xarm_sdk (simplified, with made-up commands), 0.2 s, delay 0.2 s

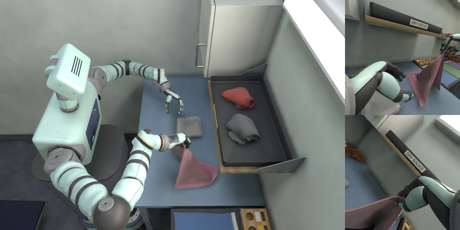R 496 -84 259, 39 13 -91, 87 28 42, 0, tips 13 30 104, 18 41 105, 3 39 106. L 444 146 202, -11 -81 -58, -99 14 0, 37, tips 13 -14 104, 18 -64 105, 3 -64 105. Base. Camera 464 -589 1072, -2 63 -77, 100 0 -2
right.set_servo_cartesian([496.1, -83.6, 259.4, 155.5, -0.3, 108.1])
right.set_gripper_position(0)
right.move_thumb(13.1, 30.4, 104.3)
right.move_index(17.8, 41.0, 105.1)
right.move_middle(2.8, 39.1, 105.9)
left.set_servo_cartesian([444.3, 145.7, 201.5, -179.7, -54.8, -98.4])
left.set_gripper_position(391)
left.move_thumb(12.8, -14.5, 104.5)
left.move_index(17.6, -64.0, 105.1)
left.move_middle(3.4, -64.2, 105.2)
base.move(0.0, 0.0, 0.0)

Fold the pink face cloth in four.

right.set_servo_cartesian([483.7, -81.0, 315.1, 155.6, -0.2, 110.4])
right.move_thumb(15.7, 56.6, 91.9)
right.move_index(15.8, 22.5, 95.5)
right.move_middle(4.7, 29.0, 99.8)
left.set_servo_cartesian([444.1, 145.4, 201.7, -179.7, -54.8, -98.4])
left.set_gripper_position(396)
left.move_thumb(12.9, -14.2, 104.5)
left.move_index(18.1, -64.3, 105.1)
left.move_middle(3.4, -63.8, 105.0)
base.move(-0.1, 0.0, 0.0)
